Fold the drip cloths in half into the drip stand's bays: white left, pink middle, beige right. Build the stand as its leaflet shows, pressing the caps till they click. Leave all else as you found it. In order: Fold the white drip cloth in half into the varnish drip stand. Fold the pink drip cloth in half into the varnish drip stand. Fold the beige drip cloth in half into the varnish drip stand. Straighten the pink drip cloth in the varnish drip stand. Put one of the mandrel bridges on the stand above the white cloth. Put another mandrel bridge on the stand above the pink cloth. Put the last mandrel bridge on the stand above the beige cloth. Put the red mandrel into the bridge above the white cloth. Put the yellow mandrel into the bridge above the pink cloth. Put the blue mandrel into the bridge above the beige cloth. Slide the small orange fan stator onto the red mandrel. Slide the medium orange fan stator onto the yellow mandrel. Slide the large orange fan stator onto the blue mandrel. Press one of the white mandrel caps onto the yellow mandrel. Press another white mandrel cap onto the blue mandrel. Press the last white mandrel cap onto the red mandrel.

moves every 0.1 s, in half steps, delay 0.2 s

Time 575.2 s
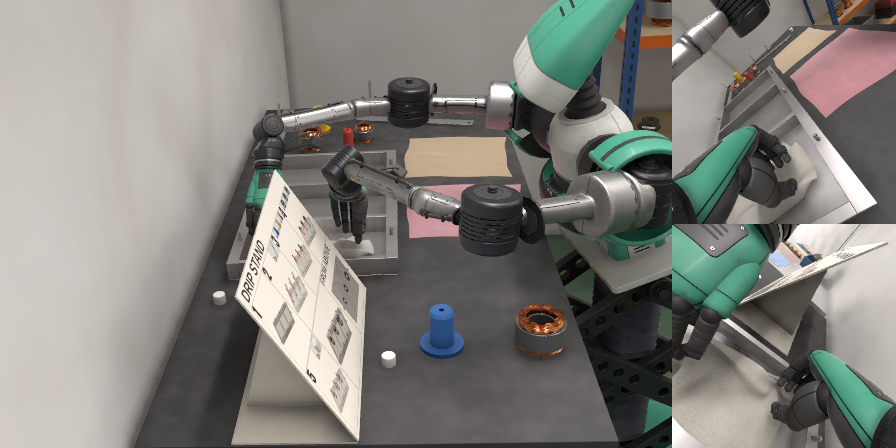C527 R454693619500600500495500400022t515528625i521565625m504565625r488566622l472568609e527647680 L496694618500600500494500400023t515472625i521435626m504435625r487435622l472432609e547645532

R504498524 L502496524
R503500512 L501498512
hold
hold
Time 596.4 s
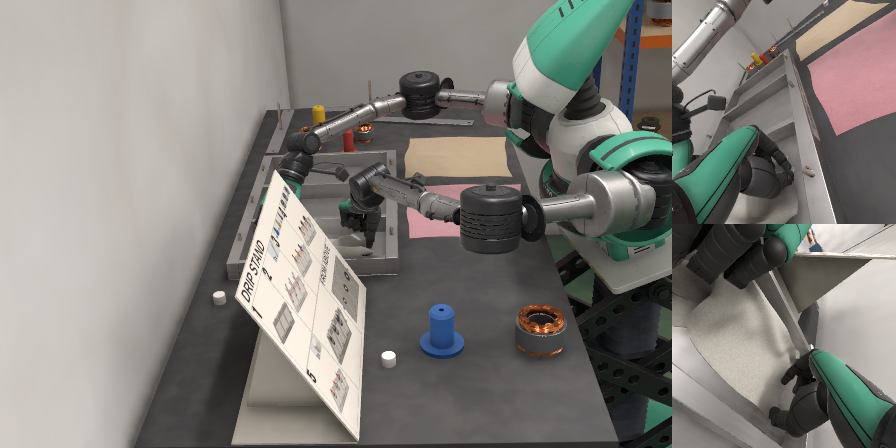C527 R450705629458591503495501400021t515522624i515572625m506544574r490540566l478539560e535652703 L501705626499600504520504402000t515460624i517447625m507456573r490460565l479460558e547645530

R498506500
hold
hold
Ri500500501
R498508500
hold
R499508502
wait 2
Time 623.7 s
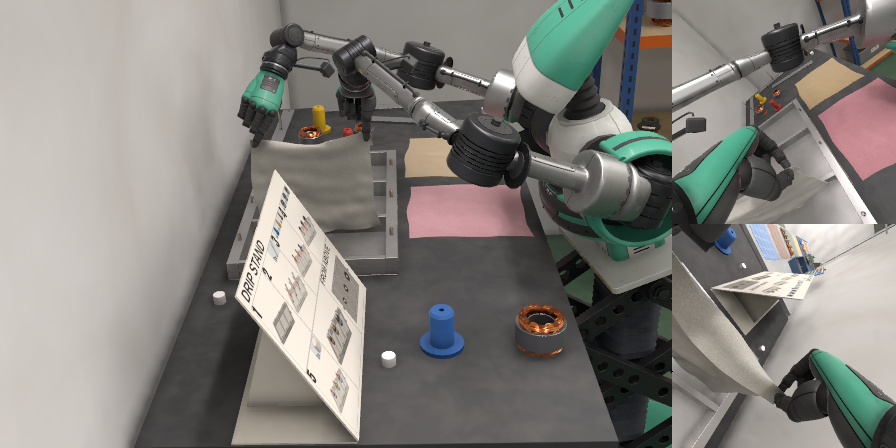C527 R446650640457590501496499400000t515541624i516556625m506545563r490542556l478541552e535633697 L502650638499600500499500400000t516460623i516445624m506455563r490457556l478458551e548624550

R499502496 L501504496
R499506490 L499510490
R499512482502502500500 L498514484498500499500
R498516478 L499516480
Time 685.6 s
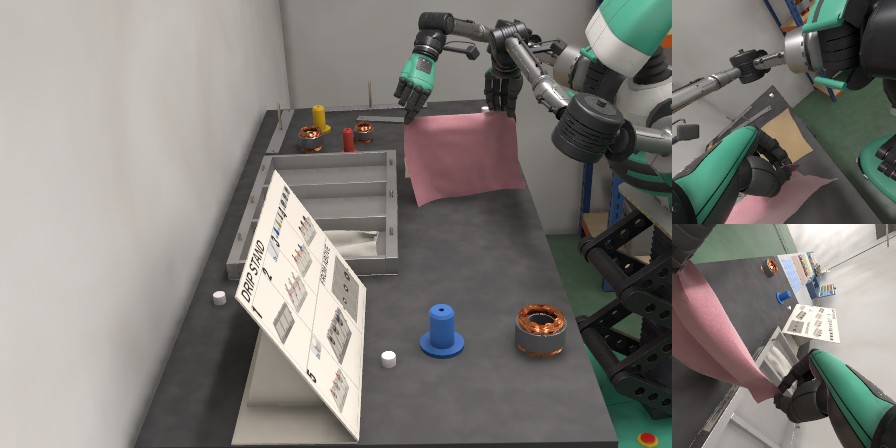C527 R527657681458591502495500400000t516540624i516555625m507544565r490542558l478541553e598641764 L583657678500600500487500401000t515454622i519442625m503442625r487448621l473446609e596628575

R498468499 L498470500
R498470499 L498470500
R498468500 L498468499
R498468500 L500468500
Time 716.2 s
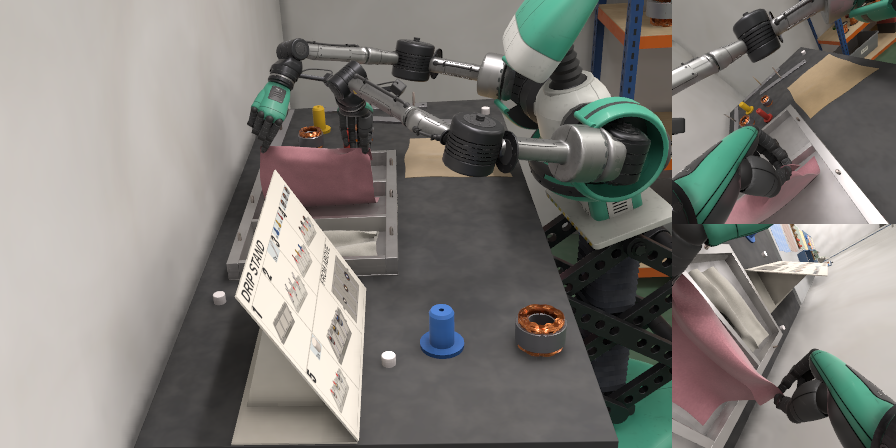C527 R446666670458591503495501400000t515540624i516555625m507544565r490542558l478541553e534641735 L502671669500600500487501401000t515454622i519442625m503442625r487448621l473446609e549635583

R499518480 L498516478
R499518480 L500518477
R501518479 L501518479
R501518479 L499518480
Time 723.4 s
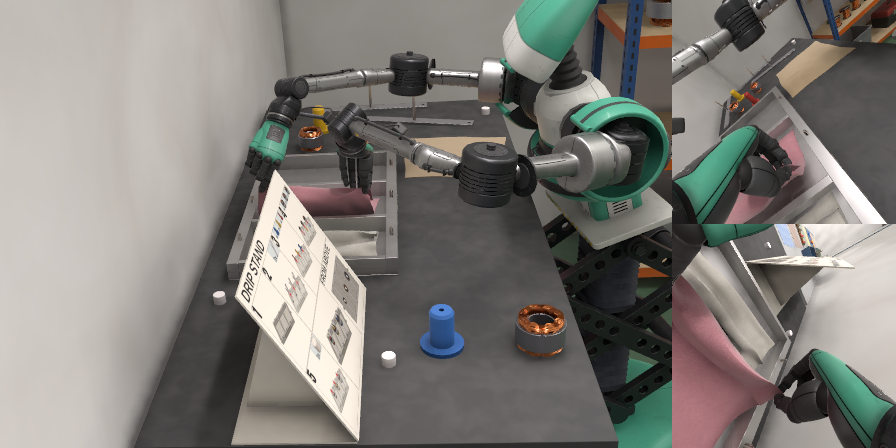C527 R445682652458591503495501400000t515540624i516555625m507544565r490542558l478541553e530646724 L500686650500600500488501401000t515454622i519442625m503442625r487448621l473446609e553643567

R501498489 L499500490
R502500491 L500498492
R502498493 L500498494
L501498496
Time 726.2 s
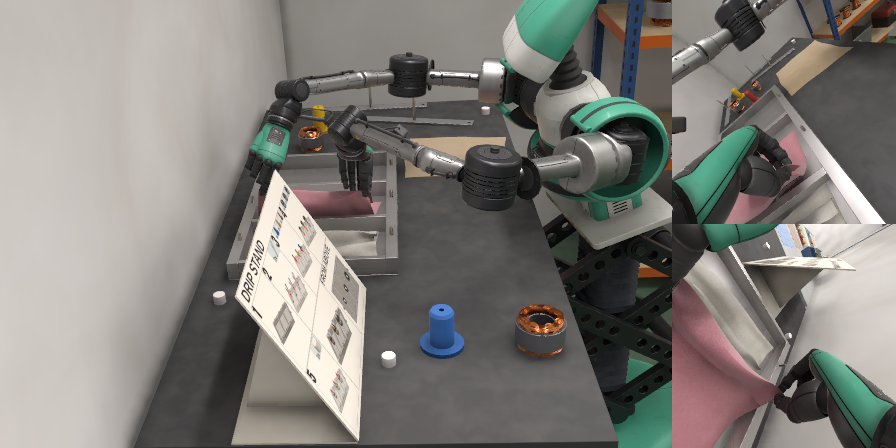C527 R445681649458591503495501400000t515540624i516555625m507544565r490542558l478541553e530646722 L500686647500600500488501401000t515454622i519442625m503442625r487448621l473446609e554644566

R505502526 L504502522499502502500
R503504528 L504502524
R503504528 L504502524
R503504528 L502504522
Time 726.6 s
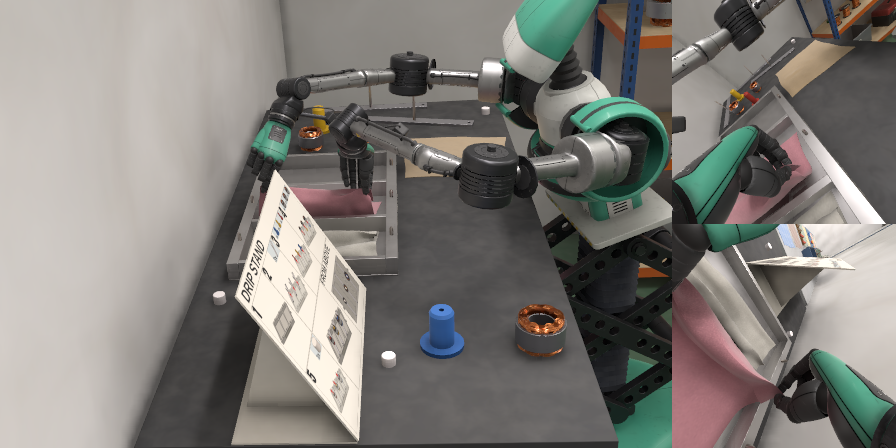C527 R446682654458591503495501400000t515540624i516555625m507544565r490542558l478541553e531647727 L501687652499600500487500401000t515454622i519442625m503442625r487448621l473446609e552644568

R503504526 L502506522e495496514
R503504526 L502506524e494496516
R503506526 L502506522e495498514
R503510526 L504510522
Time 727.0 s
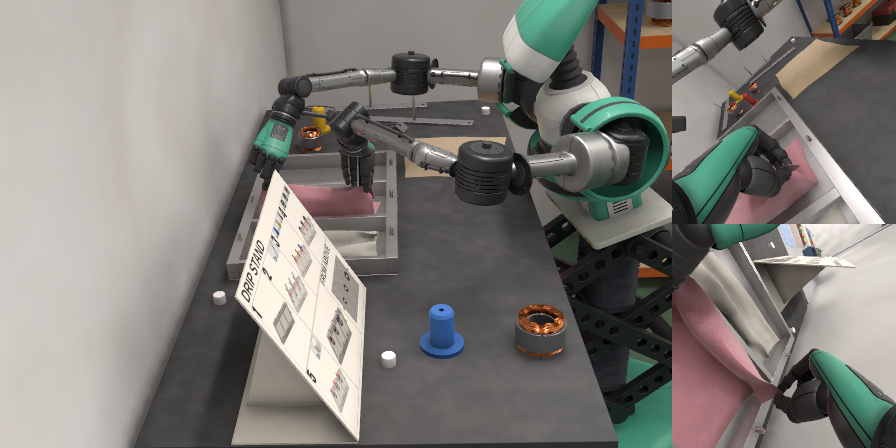C527 R446683660458591503495501400000t515540624i516555625m507544565r490542558l478541553e532648731 L501688657499600500487500401000t515454622i519442625m503442625r487448621l473446609e551643572

R502510524 L501512520
R503510526 L501512520
R502510524e509500520 L503512520
R502512524 L503512518
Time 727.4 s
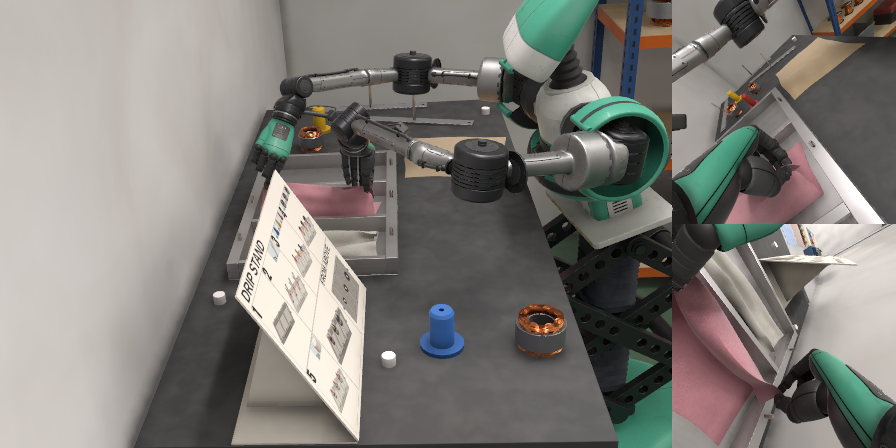C527 R446685665458591503495501400000t515540624i516555625m507544565r490542558l478541553e533649735 L502690661499600500487500401000t515454622i519442625m503442625r487448621l473446609e550644574

R504514522 L502512516
R502516522 L502512514
R502516522500500502500 L502514514
R504518522 L502514514
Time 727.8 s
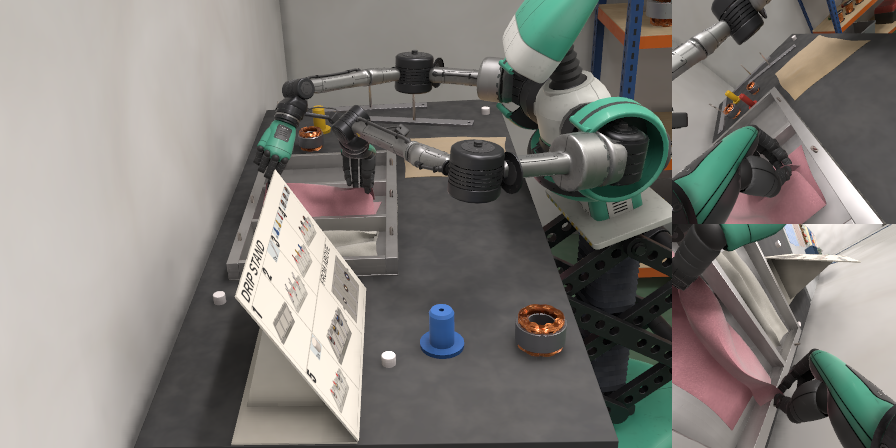C527 R447689670458591503495501400000t515540624i516555625m507544565r490542558l478541553e535650739 L502693665499600500487500401000t515454622i519442625m503442625r487448621l473446609e549646577

R503518518 L501514512
R502516514 L501510510
R501512510 L501508506
hold
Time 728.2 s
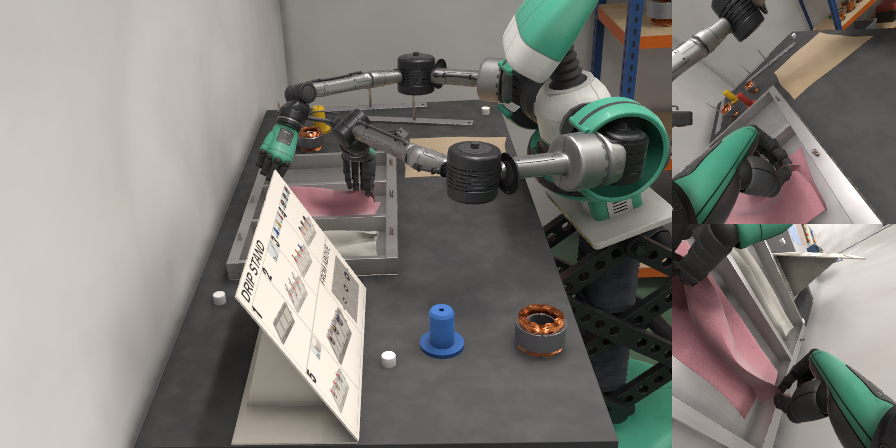C527 R447692674457590503495501400000t515540624i516555625m507544565r490542558l478541553e537652742 L502696668499600500487500401000t515454622i519442625m503442625r487448621l473446609e548647579

hold
hold
hold
hold
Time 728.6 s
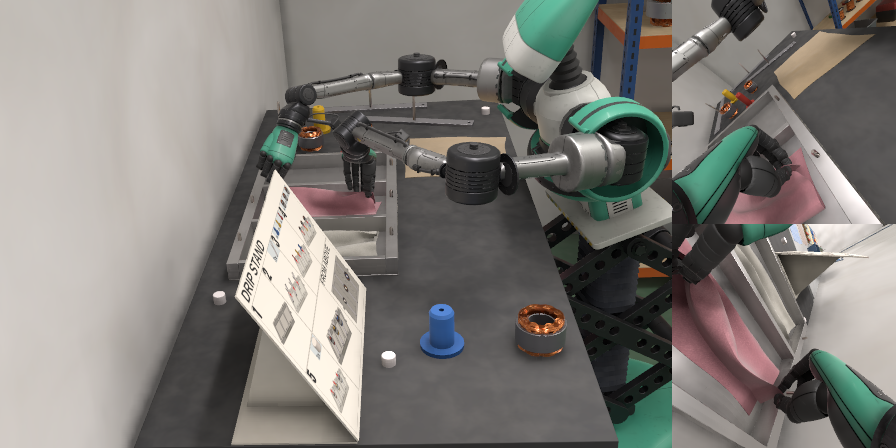C527 R447693675457590503495501400000t515540624i516555625m507544565r490542558l478541553e537652743 L502697668499600500487500401000t515454622i519442625m503442625r487448621l473446609e548647579

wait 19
R500500502
R501502504 L500500500
R501504506 L500502500
R502506508 L500504500
R501510510 L500506500
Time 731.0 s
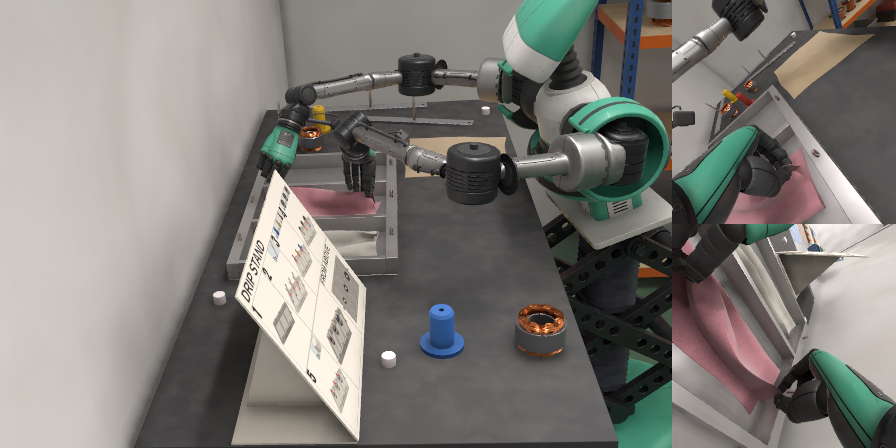C527 R447694675457590503495501400000t515540624i516555625m507544565r490542558l478541553e537653743 L502697668499600500487500401000t515454622i519442625m503442625r487448621l473446609e548648579

R500512506 L500510500
R500512500 L500512498
R500512494 L500510492e501498496
R499510488 L499508488
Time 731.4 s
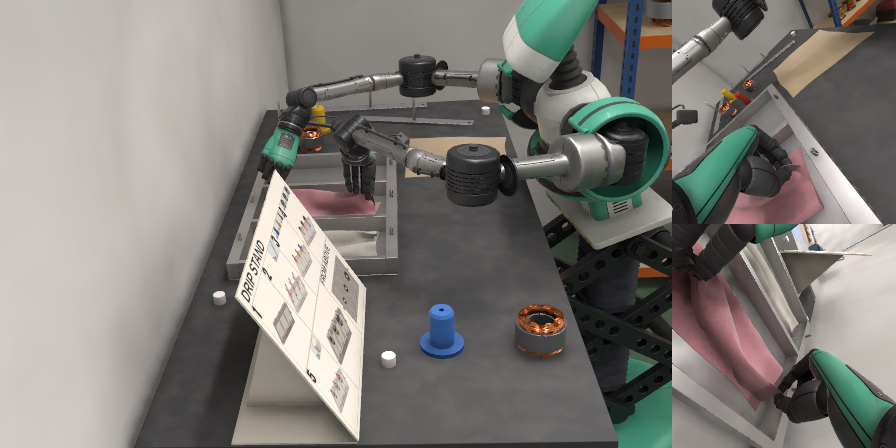C527 R447696677457590503495501400000t515540624i516555625m507544565r490542558l478541553e537654744 L502699668499600500487500401000t515454622i519442625m503442625r487448621l473446609e548649579

R498508486 L499506490
R498510486 L499508490
R501510487 L499506490
R501510487 L499506490
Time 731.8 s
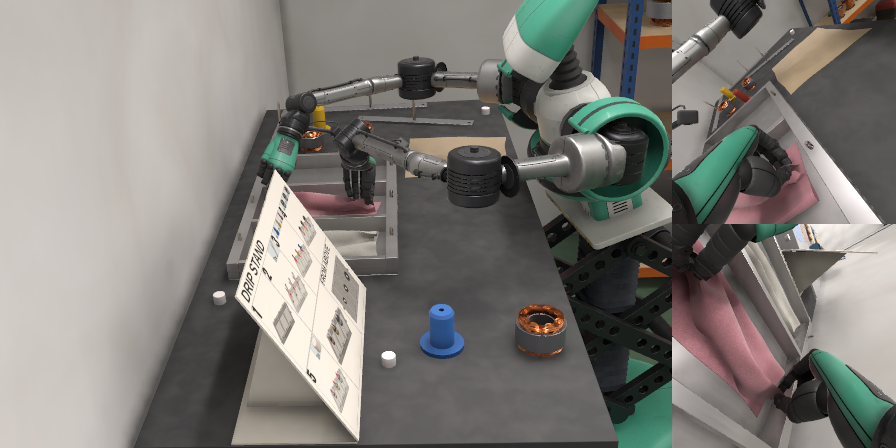C527 R447698674457590503495501400000t515540624i516555625m507544565r490542558l478541553e537655742 L502701666499600500487500401000t515454622i519442625m503442625r487448621l473446609e548648578

R499508490 L500504492
R500506494 L500504494
hold
hold
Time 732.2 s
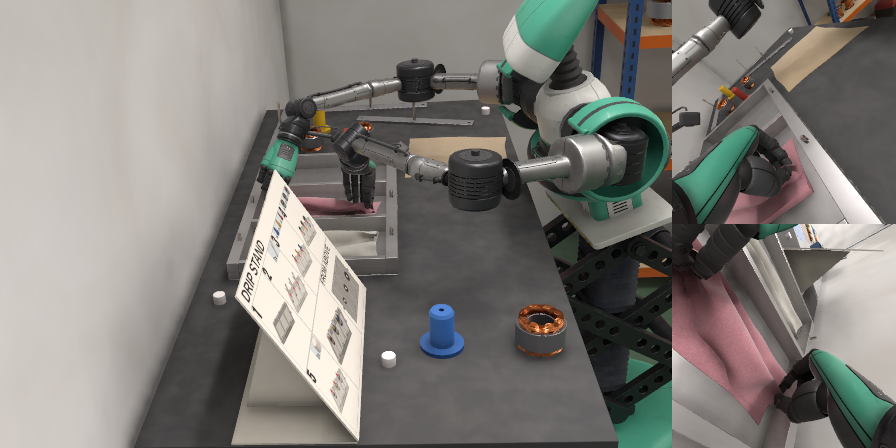C527 R447701672457590503495501400000t515540624i516555625m507544565r490542558l478541553e536656741 L502702664499600500487500401000t515454622i519442625m503442625r487448621l473446609e549650576

R500500500
hold
L500498498
R500494498 L501496498
R500488494 L501492498
R499482490 L501486496
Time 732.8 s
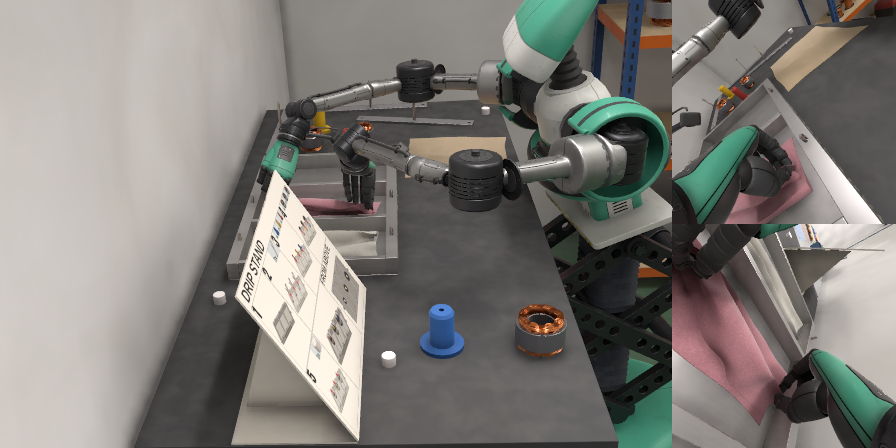C527 R447701672457590503495501400000t515540624i516555625m507544565r490542558l478541553e536656741 L501702663499600500487500401000t515454622i519442625m503442625r487448621l473446609e549649576

R498478486e496484491 L500484494
R498476484 L502484491
R499478482 L501484489
R499480482 L501484487
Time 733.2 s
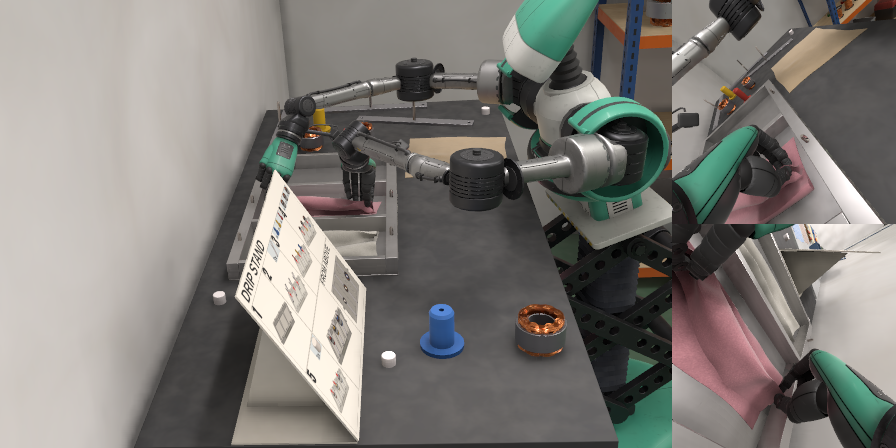C527 R446697669457590503495501400000t515540624i516555625m507544565r490542558l478541553e535653739 L502700662499600500487500401000t515454622i519442625m503442625r487448621l473446609e549648575

R499482480 L500484485
R499482480 L502486485
R500484477 L502488483
R500484475 L499488480
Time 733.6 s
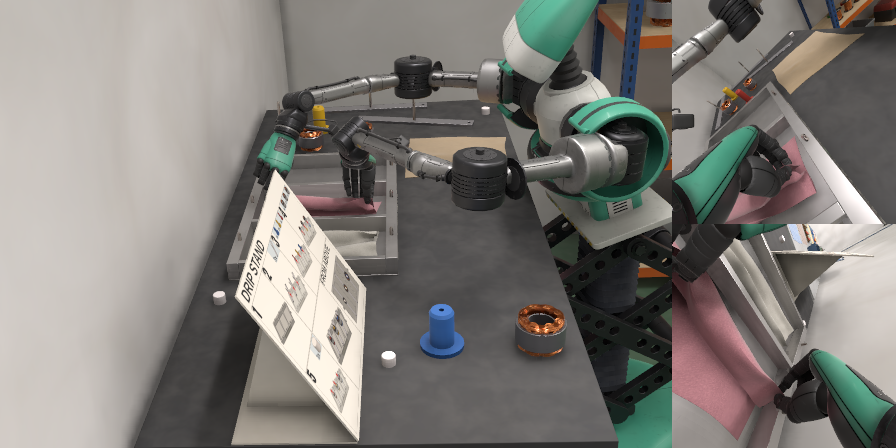C527 R446694666457590503495501400000t515540624i516555625m507544565r490542558l478541553e534652736 L502697660499600500487500401000t515454622i519442625m503442625r487448621l473446609e550648573

R498486476 L499488480
R498488476 L499490480e507490488
R500492475 L500490477
R499492473 L500492477
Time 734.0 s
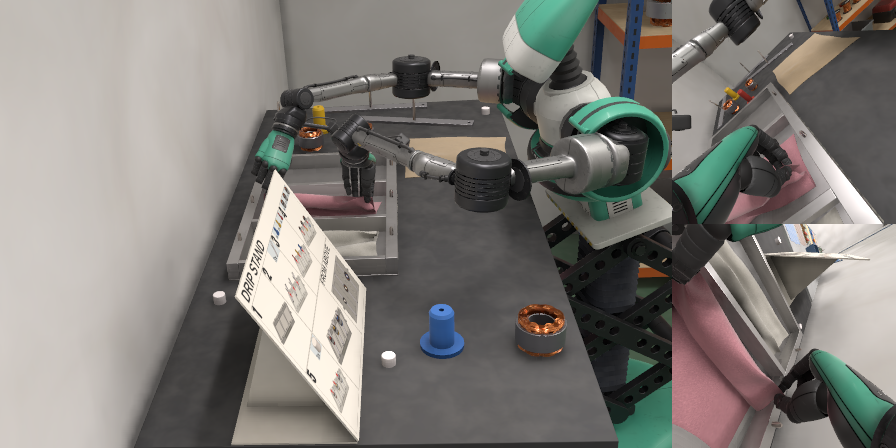C527 R446690660457590503495501400000t515540624i516555625m507544565r490542558l478541553e532650732 L502694655499600500487500401000t515454622i519442625m503442625r487448621l473446609e551646570

R499494473 L500496477
R499494473 L500496477
R499496473 L500496477
R499496473 L500496477
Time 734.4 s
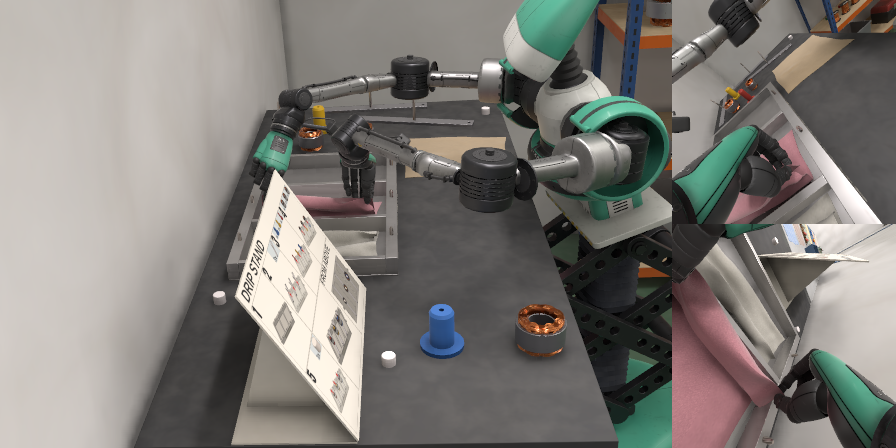C527 R445689654457590503495501400000t515540624i516555625m507544565r490542558l478541553e531650727 L501693650499600500487500401000t515454622i519442625m503442625r487448621l473446609e553646566

R498498476 L500498477
R499498480 L499498482
R498500486 L498498486
R500498492498500500500
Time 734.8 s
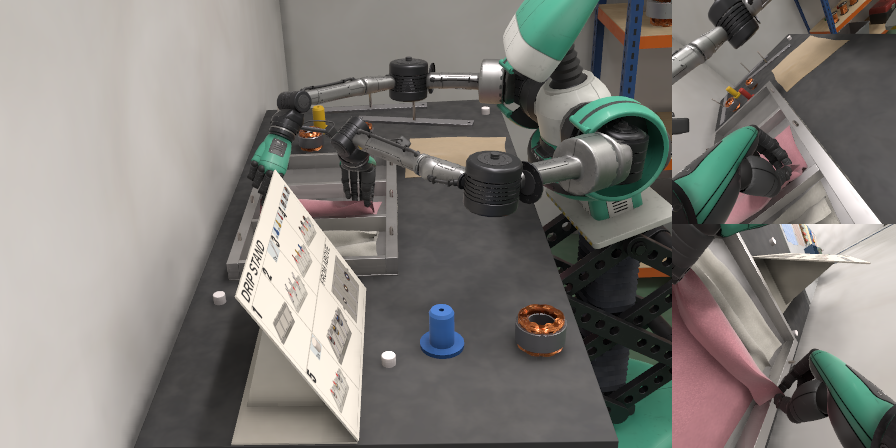C527 R445688649457590503495501400000t515540624i516555625m507544565r490542558l478541553e530649724 L501692646499600500487500401000t515454622i519442625m503442625r487448621l473446609e554646564

L501500498
hold
hold
hold
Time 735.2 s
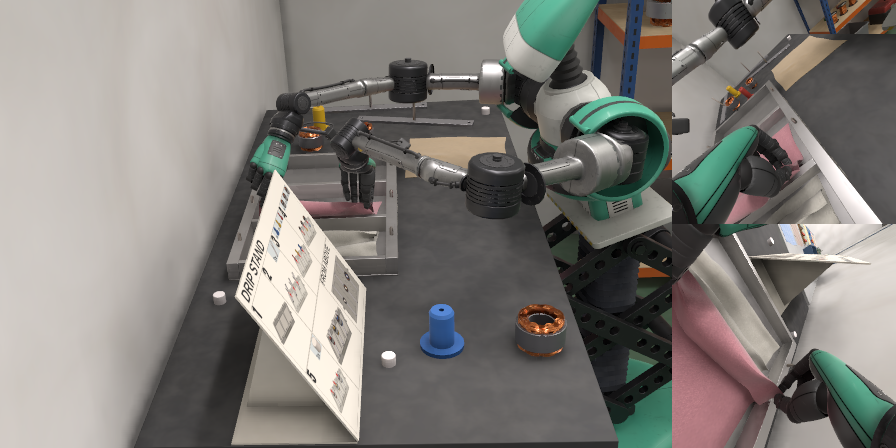C527 R445688647457590502495500400000t515540624i516555625m507544565r490542558l478541553e530649722 L501692644499600500487500401000t515454622i519442625m503442625r487448621l473446609e555646563

hold
hold
hold
hold
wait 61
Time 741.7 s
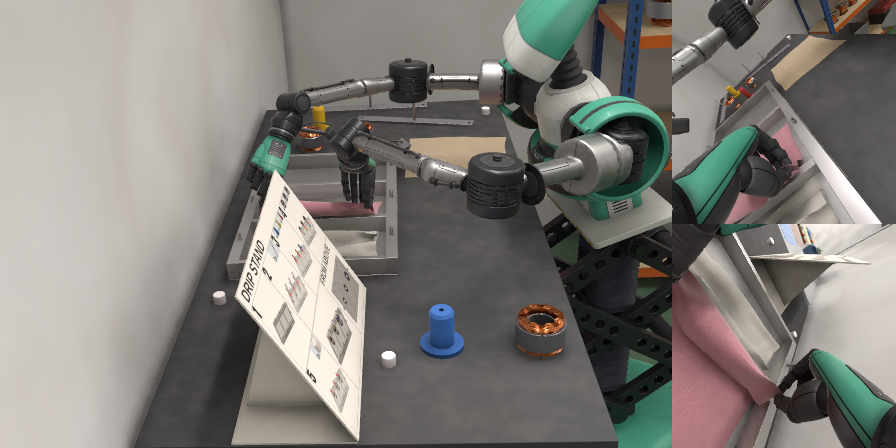C527 R445688647457590502495500400000t515540624i516555625m507544565r490542558l478541553e530650722 L501692644499600500487500401000t515454622i519442625m503442625r487448621l473446609e555646563

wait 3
R500502502 L501502504
R501504506502500500500 L501506506
R502508510 L504512507
R503510512 L504514509
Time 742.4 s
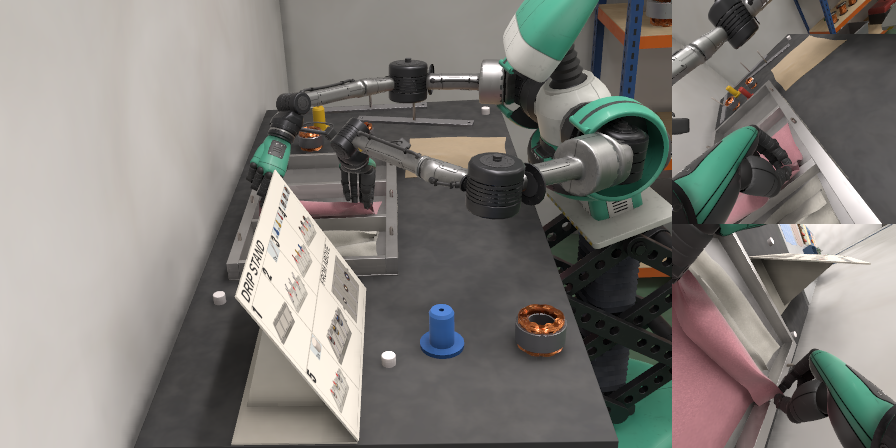C527 R445689648457590502495500400000t515540624i516555625m507544565r490542558l478541553e530650722 L501692644499600500487500401000t515454622i519442625m503442625r487448621l473446609e555647563

R503512514e502498514 L503514514
R502510516 L503512514e496498507
R501508518 L503510514
R503506518 L502506514
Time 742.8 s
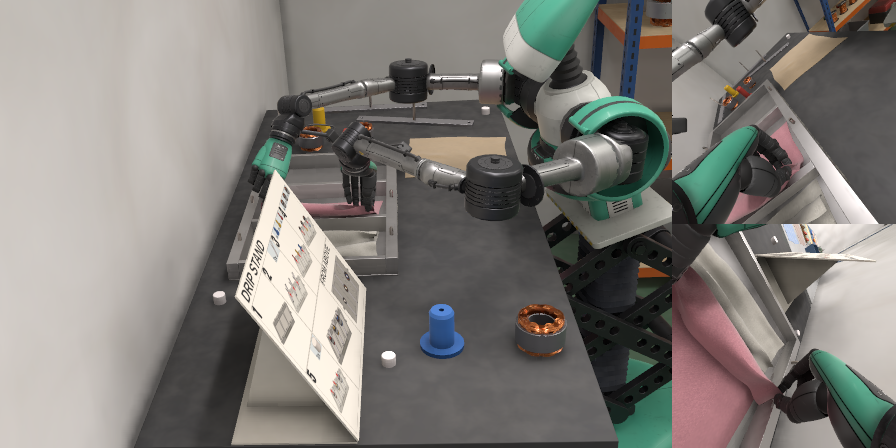C527 R445691650457590503495501400000t515540624i517555625m507544565r490542558l478541553e531650725 L502696647499600500487500401000t515454622i519442625m503442625r487448621l473446609e554648564

R503508518 L502508514
R501508518 L502508514
R503508518 L503508514
R503506518 L503506512
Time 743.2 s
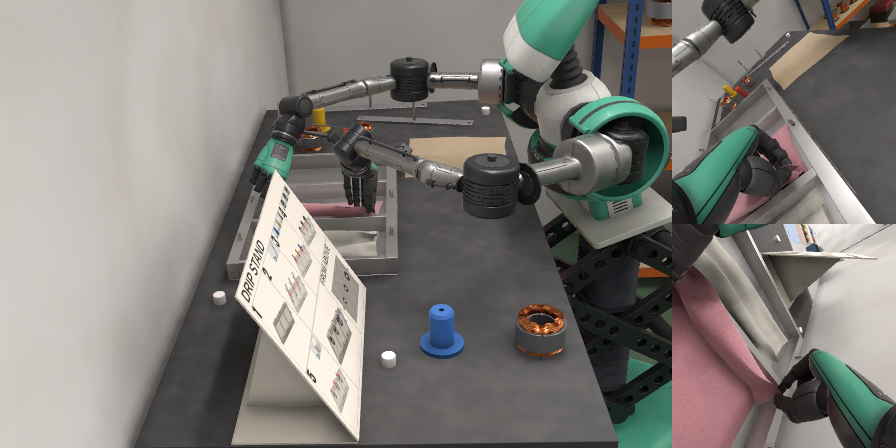C527 R446693654457590503495501400000t515540624i516555625m507544565r490542558l478541553e531651728 L502698650499600500487500401000t515454622i519442625m503442625r487448621l473446609e553648566

R501504518 L503506512
R503504518 L501506512
R502504516 L501504510
R501504512 L502502508
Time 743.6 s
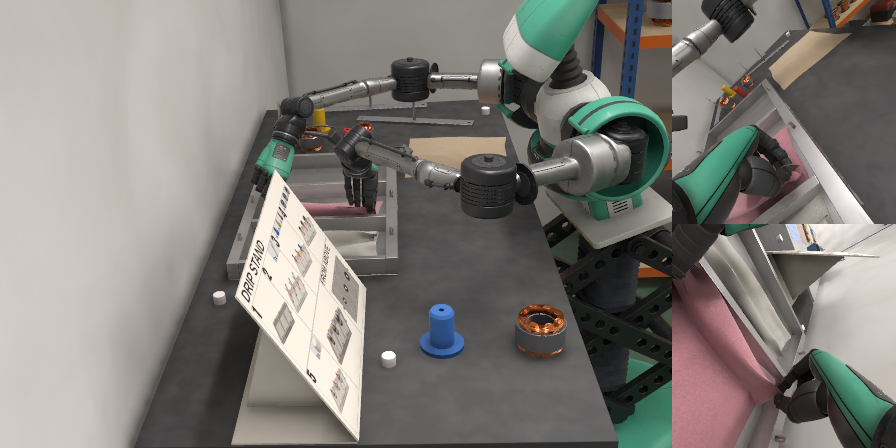C527 R446694658457590503495501400000t515540624i516555625m507544565r490542558l478541553e532652732 L503699653499600500487500401000t515454622i519442625m503442625r487448621l473446609e552649568

hold
hold
hold
hold
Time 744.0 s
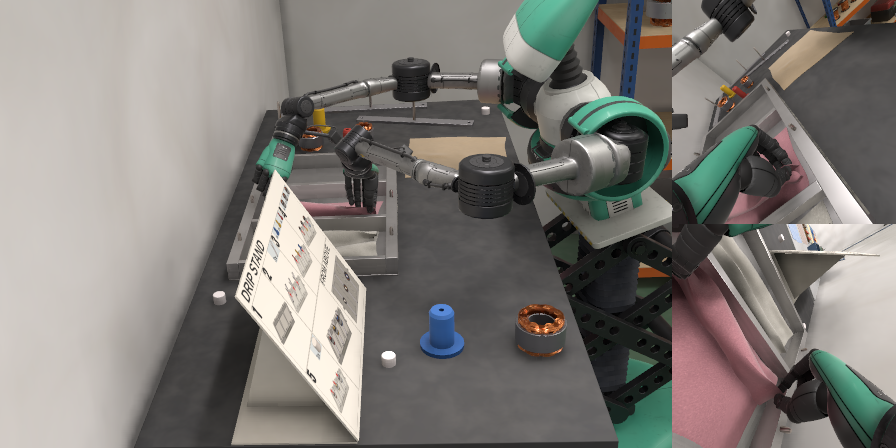C527 R446695660457590503495501400000t515540624i516555625m507544565r490542558l478541553e533652733 L503700654499600500487500401000t515454622i519442625m503442625r487448621l473446609e552649568

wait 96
R501502498 L500500498
R501504496 L501502496
R500506494 L500504494
R500506492 L500504494
R502508493 L501504496
R502510493 L501504498
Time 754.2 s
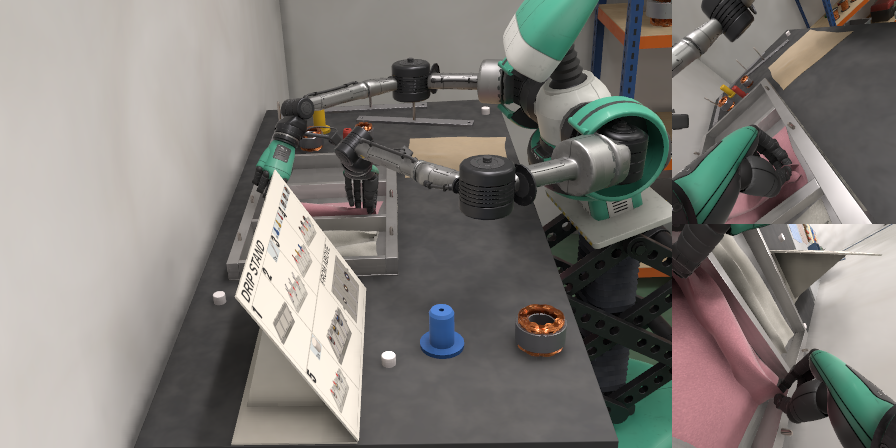C527 R446696659457590503495501400000t515540624i516555625m507544565r490542558l478541553e532653732 L503701653499600500487500401000t515454622i519442625m503442625r487448621l473446609e552649567

R503510495 L500504498
R503510495 L499504496
R501510498 L499504496
R501510498 L501504498
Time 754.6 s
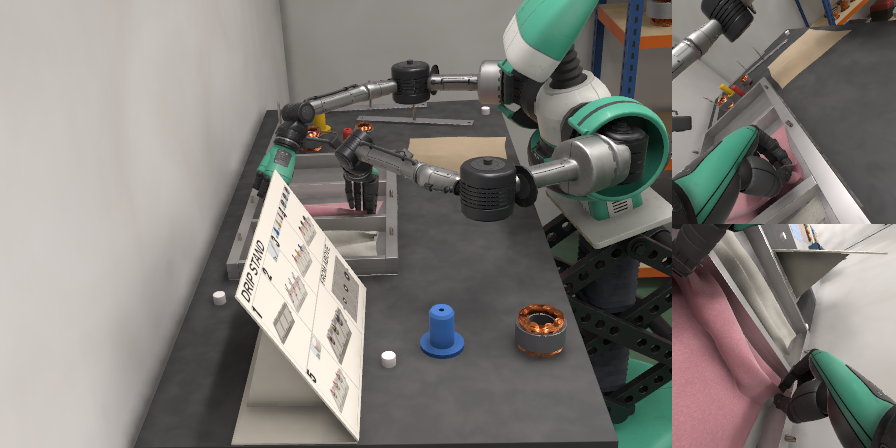C527 R446698658457590503495501400000t515540624i516555625m507544565r490542558l478541553e532654731 L503701652499600500487500401000t515454622i519442625m503442625r487448621l473446609e553650567

R501510498 L502504500
R504510499 L502506501
R502510501 L500506502
R501510506 L500506502
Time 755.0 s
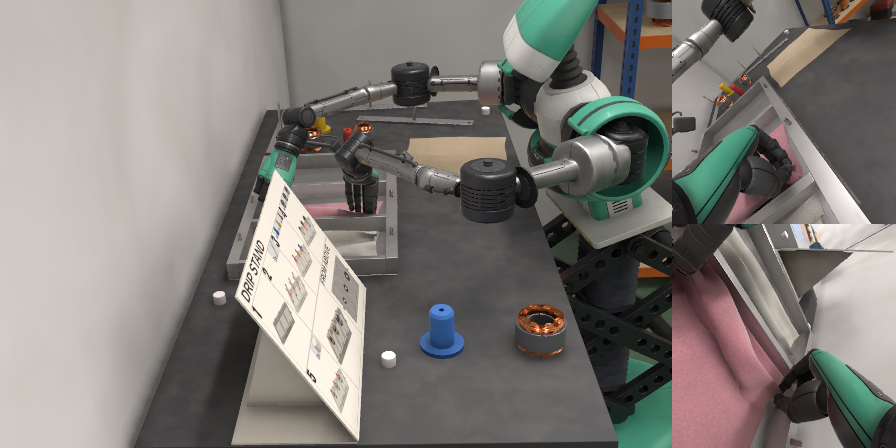C527 R447701657457590503495501400000t515540624i516555625m507544565r490542558l478541553e532655731 L503703652499600500487500401000t515454622i519442625m503442625r487448621l473446609e553651567

R502508508 L499504504
R502506508 L501504506
R501504506 L501502506
R501504506 L501502504
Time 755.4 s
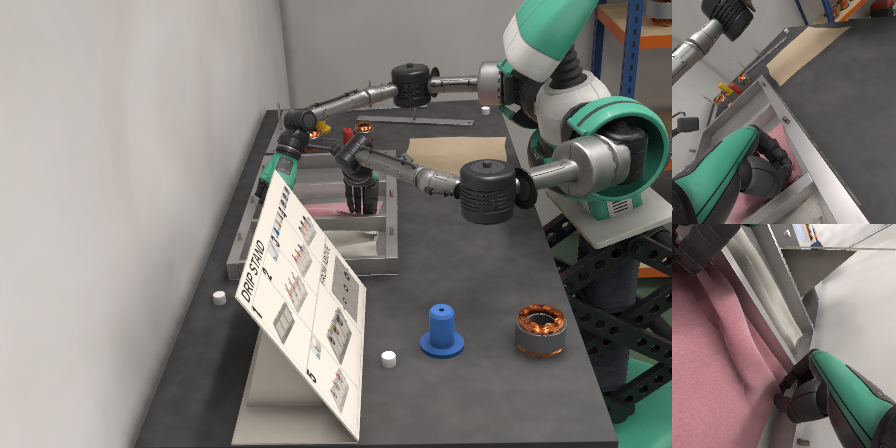C527 R447703658457590503495501400000t515540624i516555625m507544565r490542558l478541553e533656732 L503704652499600500487500401000t515454622i519442625m503442625r487448621l473446609e552651567

hold
L500500502
hold
hold
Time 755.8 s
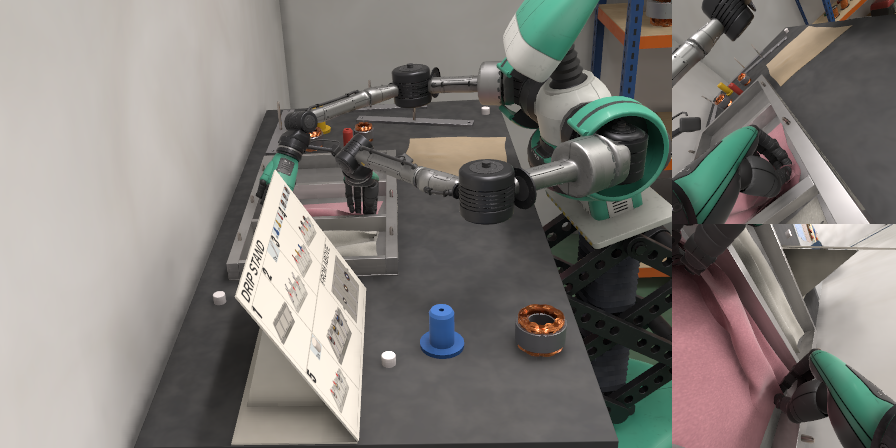C527 R447704659457590503495501400000t515540624i516555625m507544565r490542558l478541553e533656733 L503704653499600500487500401000t515454622i519442625m503442625r487448621l473446609e552651568

hold
R499498502 L502498501
R497498505 L505498503
R498498507 L506496507e499490502
R497498511 L507496511
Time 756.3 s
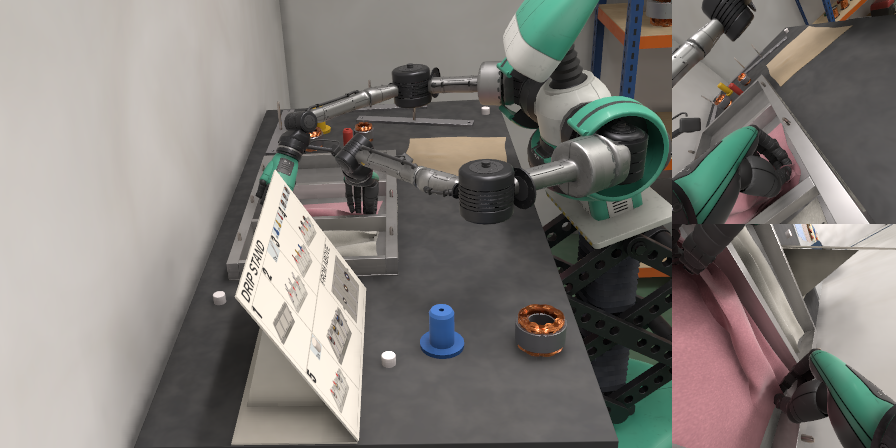C527 R447704660457590503495501400000t515540624i516555625m507544565r490542558l478541553e533656733 L503704653499600500487500401000t515454622i519442625m503442625r487448621l473446609e552651568

R497498513 L507496511
R500498515 L505498511
R501498512 L503500512
R501498512 L503500512
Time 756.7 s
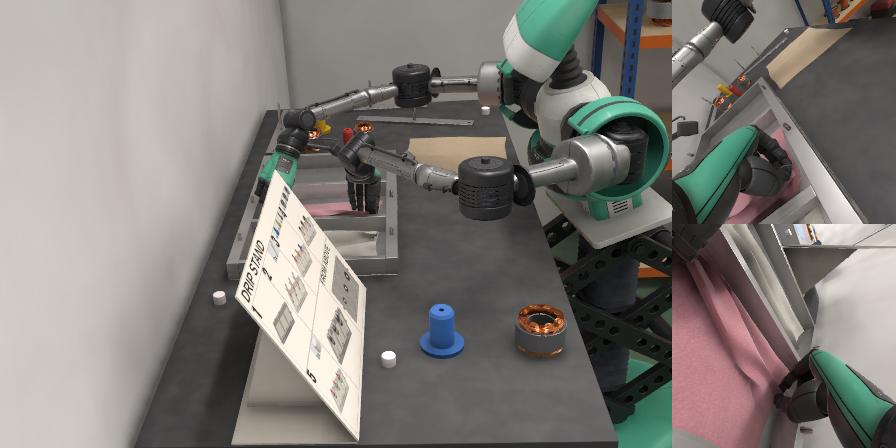C527 R446704662457590503495501400000t515540624i517555625m507544565r490542558l478541553e533656734 L504703655499600500487500401000t515454622i519442625m503442625r487448621l473446609e552650569

R501500512 L502500508
R500500508 L501498506
R499498504
hold
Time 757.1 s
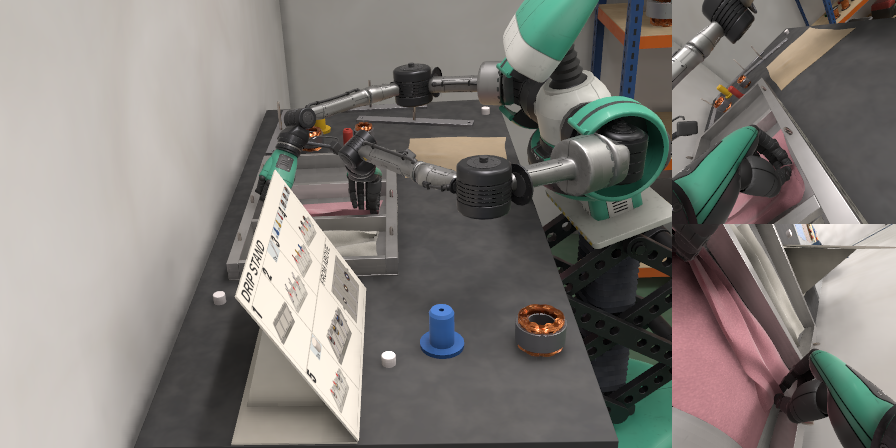C527 R446704665457590503495501400000t516540624i517555625m507544565r490542558l478541553e534657736 L504703658499600500487500401000t515454622i519442625m503443625r487448621l473446609e551650570

hold
R500500500
hold
hold
R500500500
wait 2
R500496500
R500492500 L500496500
R500484500e498486500 L500494502
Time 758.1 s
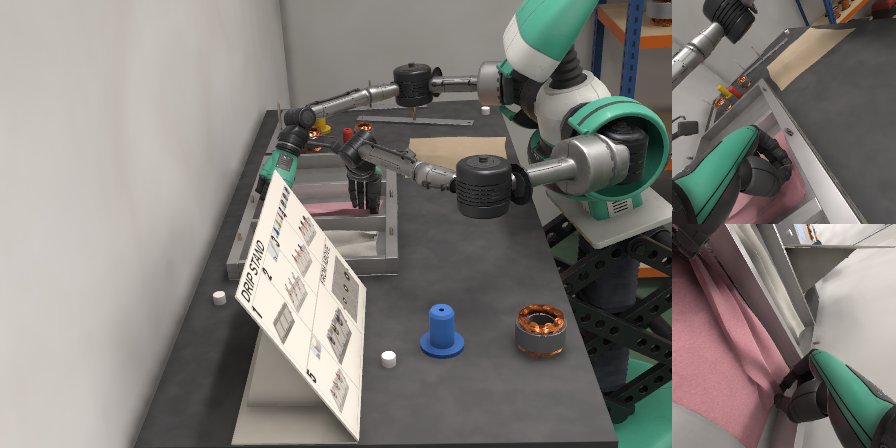C527 R446704665457590503495501400000t516540624i517555625m507544565r490542558l478541553e534657736 L505703658499600500487500401000t515454622i519442625m503443625r487447621l473446609e551650570

R502480500 L500490502
R502480500 L500490502
R502480500 L499490504
R502480500 L500490506
